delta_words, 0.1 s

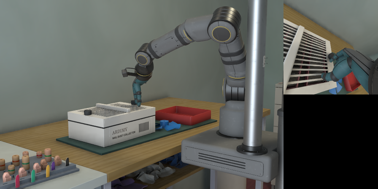R -18 260 1466, 0 100 0, -20 0 98, 27, tips 13 12 104, 12 67 105, 5 36 62. Base. Camera 385, 0 15 99, 100 1 0

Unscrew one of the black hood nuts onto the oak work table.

R right 15 away 16 tipaway 0 open 2t501500500i499504500m500500500 B500500500
